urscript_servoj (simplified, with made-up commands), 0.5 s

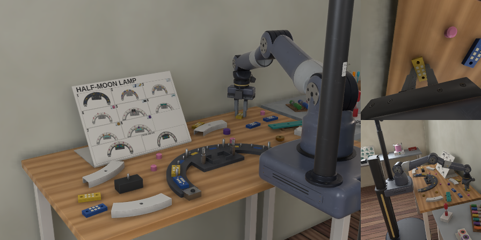R joints 20 82 24 0 73 37, 694 -225 14, 0 0 -100, -83 -55 0, 25. Torso joints 580. Base. Camera -697 984 612, 80 -51 -32, -55 -84 -1
servoj([0.3410, 1.4394, 0.4201, -0.0022, 1.2783, 0.6442])
rq_move(197)
set_torso([0.580])
set_base([0.000, 0.000, 0.0000])

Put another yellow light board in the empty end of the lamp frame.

servoj([0.3356, 1.2196, 0.6903, -0.0055, 1.2266, 0.8855])
rq_move(203)
set_base([0.000, 0.000, 0.0001])
